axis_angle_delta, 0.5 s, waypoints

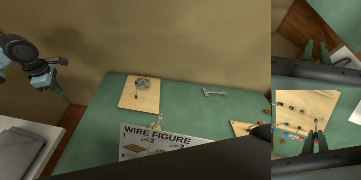R 173 -574 190, 1 0 -100, -20 98 0, 13. L 538 281 161, -1 0 -100, -99 -17 1, 17. Base. Head -10 52. Camera 202 -13 531, 61 -11 -79, -17 -98 0

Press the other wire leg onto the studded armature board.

right position: 11.2 14.0 4.2; rotation: 0.01 0.01 1.00 18.9; gripper: 0.0
left position: 0.0 0.0 0.0; rotation: -0.45 0.87 0.21 0.1
